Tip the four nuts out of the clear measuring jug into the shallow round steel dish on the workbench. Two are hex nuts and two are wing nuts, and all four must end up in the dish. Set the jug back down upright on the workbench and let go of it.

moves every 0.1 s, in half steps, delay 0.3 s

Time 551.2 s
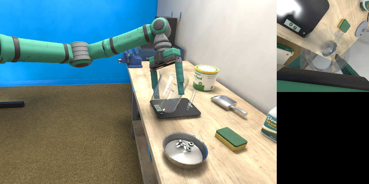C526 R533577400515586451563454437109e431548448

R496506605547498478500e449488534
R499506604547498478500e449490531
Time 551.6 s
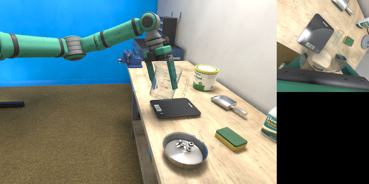C526 R532579424531594485558468425109e420544456

R496502617544496481500e446502525
R494502615537496483500e448504521
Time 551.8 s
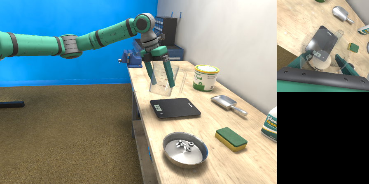C526 R532580435539592502556478420109e414544459

R492504616529496488500
R492506616522496493500
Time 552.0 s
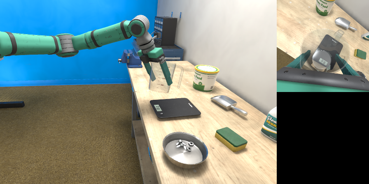C526 R532580448546587517556487418109e408544462

R491506613513496494500
R490506611508496495500
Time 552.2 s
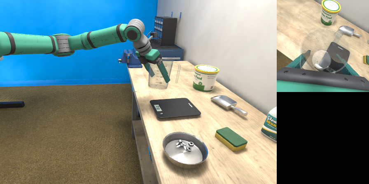C526 R531581460550582529556495417109e403544464

R490506611
R490508611500496500500
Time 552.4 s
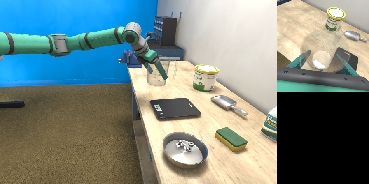C526 R531581473552578535557499418109e400545465

R489508609e492490505
R490508608501496498500e496490502
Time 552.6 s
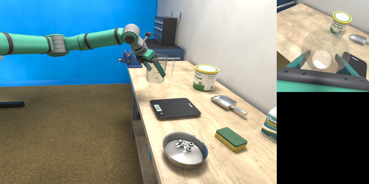C526 R530582485552577537558500418109e397545466

R490510608501496498500e503494499
R491518606e511496498
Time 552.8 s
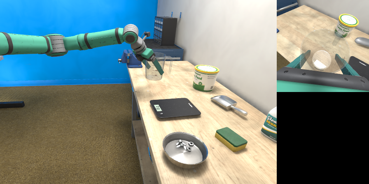C526 R529583498552577537559500419109e397544467

R491526602500498500500
R494546579
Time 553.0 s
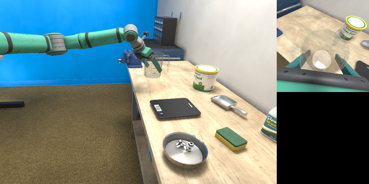C526 R528584507552577538559500420109e396544467

R495562552
R497558527501498498500
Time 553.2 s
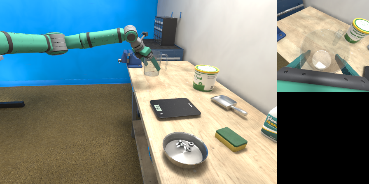C526 R527587521551577538560500420109e399543466

R501546506
R502532497
